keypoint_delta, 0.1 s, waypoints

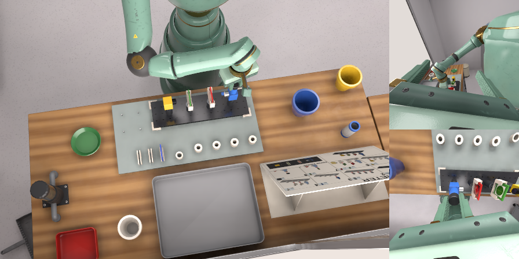R 140 1169 517, 0 100 0, -91 0 -41, 24. L 315 845 693, -95 7 -30, -25 42 87, 110. Base. Camera 1367, 1 96 30, 100 -1 0

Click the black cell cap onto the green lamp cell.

R500511500477500490521501510 L500500500500500500499500500 B500500500
